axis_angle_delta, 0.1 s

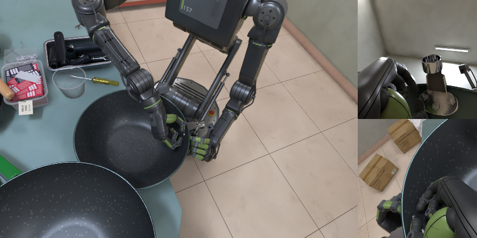R 470 172 82, -43 74 -52, 89 25 -38, 5, tips 17 33 106, 18 61 108, 6 43 74, -10 40 66, -22 39 60. L 474 179 83, 45 -75 48, -17 -60 -78, 5, tips 18 -33 107, 18 -61 108, 7 -44 74, -10 -40 66, -21 -39 60. Camera 849 244 750, -53 -15 -83, -48 86 16

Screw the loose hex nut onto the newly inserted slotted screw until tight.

right position: 0.0 0.0 0.0; gripper: 0.4; thumb: 0.0 0.0 0.1; index: 0.0 -0.1 0.0; middle: -0.1 0.0 -0.1; ring: 0.0 0.0 0.0; little: 0.0 0.0 0.0
left position: -0.4 -0.2 -0.1; rotation: -0.46 0.74 -0.49 8.2; gripper: 0.5; thumb: 0.0 0.1 0.0; index: 0.0 0.0 0.0; middle: 0.0 0.0 0.0; ring: 0.0 0.0 0.0; little: 0.1 0.0 0.0
